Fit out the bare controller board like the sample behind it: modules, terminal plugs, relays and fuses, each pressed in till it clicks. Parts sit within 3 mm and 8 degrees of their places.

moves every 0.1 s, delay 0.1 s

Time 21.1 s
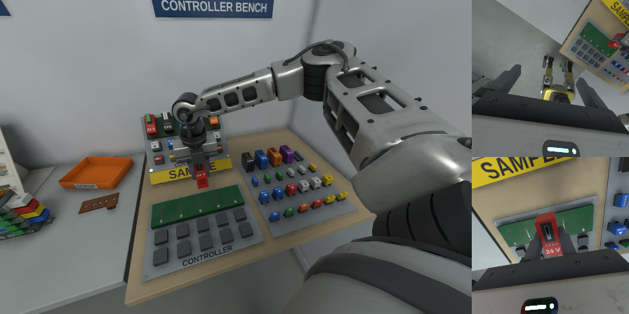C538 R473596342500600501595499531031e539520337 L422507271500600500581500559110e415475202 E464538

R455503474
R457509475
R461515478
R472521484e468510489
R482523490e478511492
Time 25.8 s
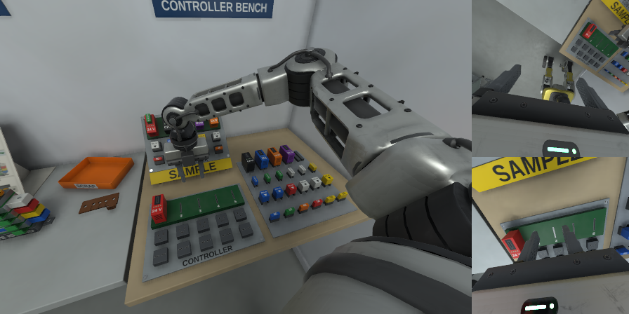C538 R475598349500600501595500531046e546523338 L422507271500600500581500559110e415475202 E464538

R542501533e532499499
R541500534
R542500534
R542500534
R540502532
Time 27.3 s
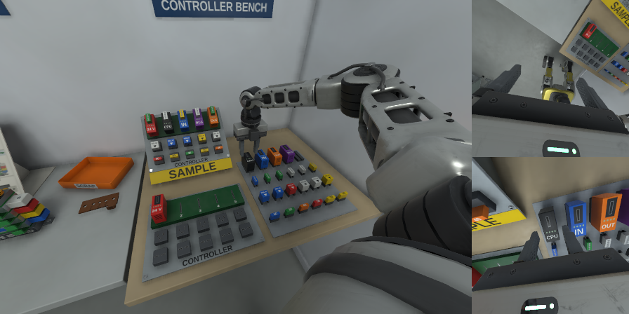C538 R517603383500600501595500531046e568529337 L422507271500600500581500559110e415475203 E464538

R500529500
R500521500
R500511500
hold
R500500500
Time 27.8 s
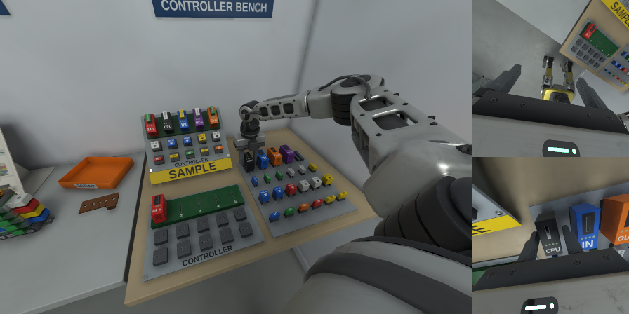C538 R517614383500600500595500531046e566534337 L422507271500600500581500559110e415475203 E464538

R500500500500500500460
R500500500500500500460
R500500500500500500460
R500500500500500500490
R500500500500500500490
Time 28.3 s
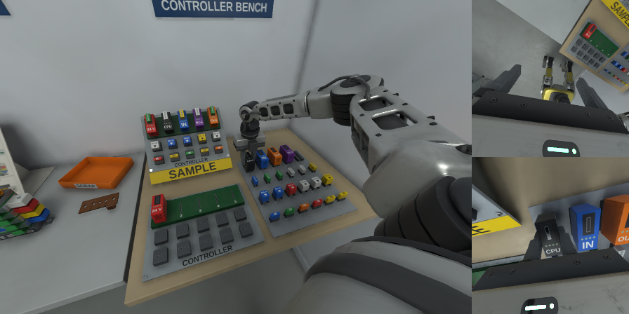C538 R517614383500600500595500531031e566534337 L422507271500600500581500559110e415475203 E464538

R500500500500500500490
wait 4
R500494500e501494499
R500486500e502491499
R499477499e503489499
R497471497
R487467489
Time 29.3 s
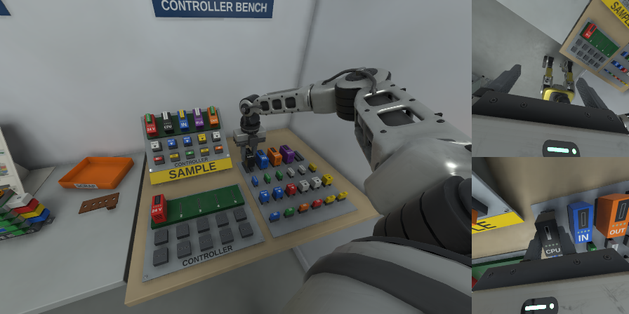C538 R516606383500600500595500531031e568529337 L422507270500600500581500559110e415475202 E464538

R477469479
R469478471
R464488467
R462495465
R462498465e478492503
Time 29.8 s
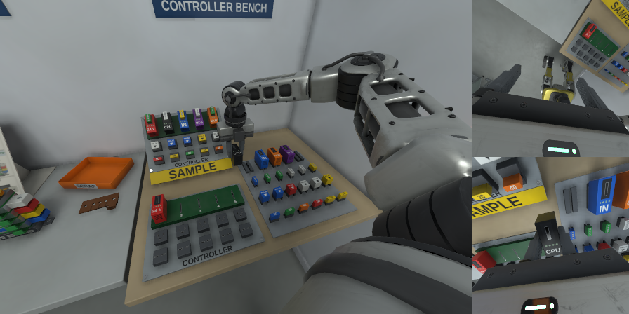C538 R500595367500600500595500531031e563524337 L422507270500600500581500559110e415475202 E464538

R462500465
R462500465
R462500465
R462500465
R462502465
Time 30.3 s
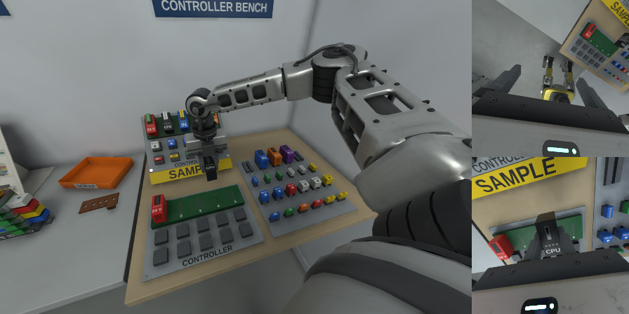C538 R479595348500600500595500531031e548521338 L422507271500600500581500559110e415475202 E464538

R463505465500500500500
R466511468e464501496
R469518472e465505495
R478523480
R487525488
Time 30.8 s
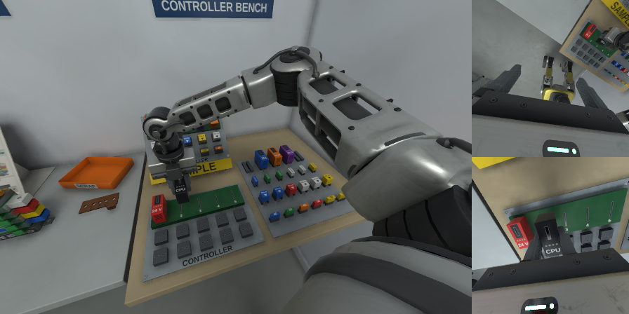C538 R462603332501600500595499531031e530523336 L422507271500600500581500559110e415475203 E464538

R494520494
R498513498
R500506500
R500503500
R500501500
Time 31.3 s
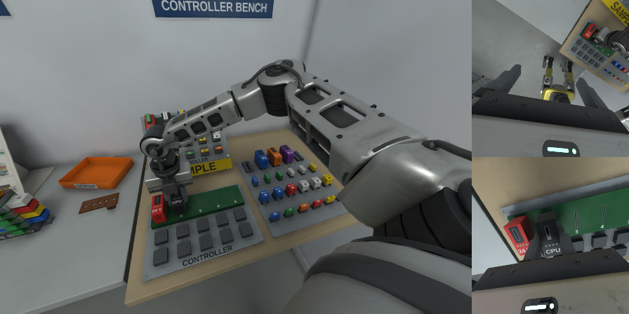C538 R461610331500600500595500531031e527527336 L422507271500600500581500559110e415475202 E464538

hold
hold
R500502500
R500505501
R500508501
R500509500
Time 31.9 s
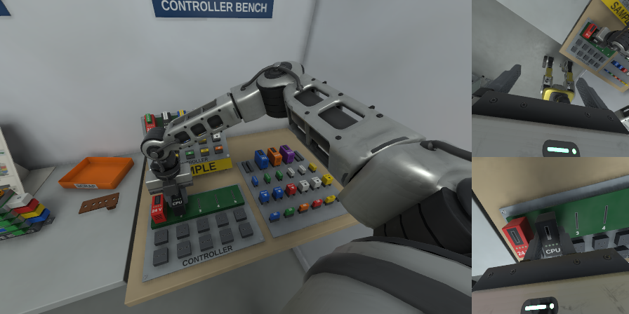C538 R460611331500600500595500531031e527528336 L422507271500600500581500559110e415475202 E464538

R501511499
R501514500
R501513500
hold
R500506500
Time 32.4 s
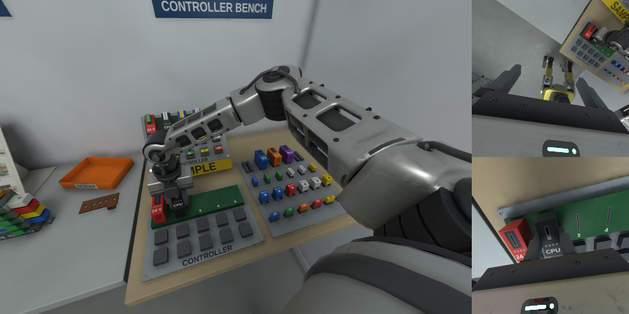C538 R460613331500600500595500531031e526529336 L422507271500600500581500559110e415475203 E464538

R500503500
R500502500
hold
hold
R500500500
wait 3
R500500500500500500515
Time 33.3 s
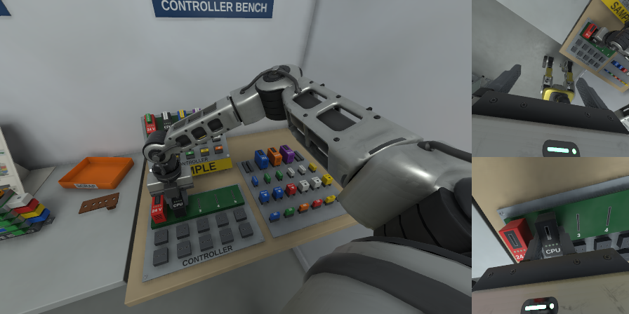C538 R461613331500600500595500531031e527529336 L422507271500600500581500559110e415475203 E464538

hold
hold
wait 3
R500494500
R500486500
R503476502
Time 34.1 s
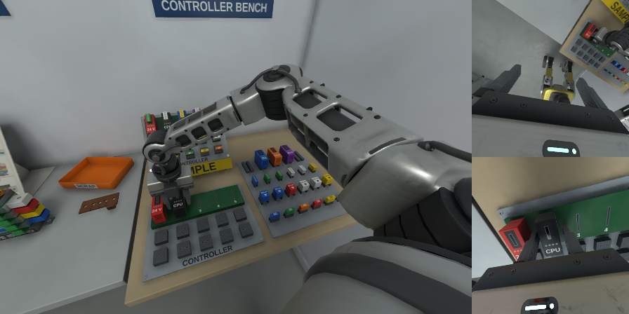C538 R460611331500600500595500531046e527528336 L422507271500600500581500559110e415475202 E464538

R507470505
R519473515
R532481526
R540490532
R542497533
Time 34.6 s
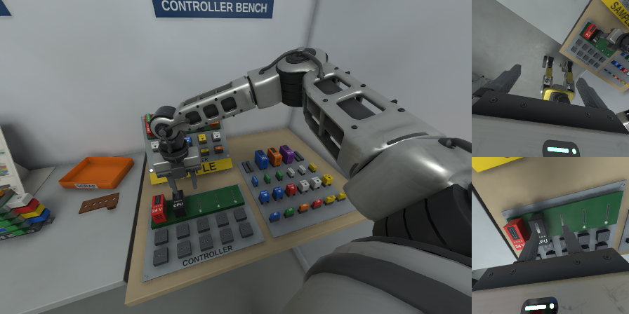C538 R471599339499600500595500531046e542522338 L422507270500600500581500559110e415475202 E464538

R542500534
R542501534e535501499
R542500534
R542500534
R542500534
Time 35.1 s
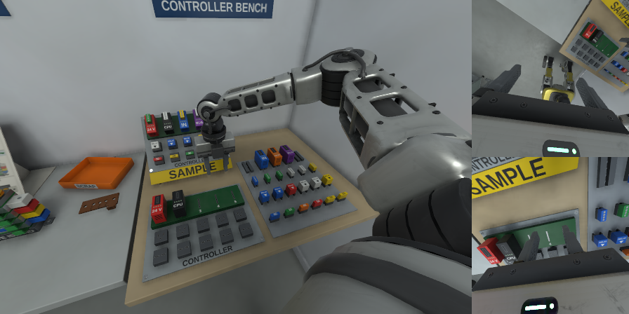C538 R493599357500600500595501531046e562524337 L422507271500600500581500559110e415475202 E464538

R542500534
R542500533
R542501533
R541502533
R539503531e509501497
